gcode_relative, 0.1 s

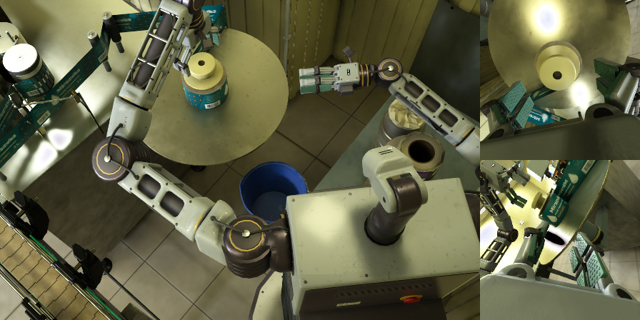R 574 44 1038, 7 99 -9, 25 -10 -96, 50. L 595 337 1183, 2 0 -100, -71 70 -1, 112. Camera -253 246 2289, 43 1 -90, -9 -99 -5

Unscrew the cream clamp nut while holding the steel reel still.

T1 G91 G1 X0.9 Y2.5 Z-6.5 A1.1 B2.4 C-0.1 S48.4
T2 G91 G1 X0.6 Y0.0 Z0.0 A-0.1 B0.3 C-8.0 S112.0
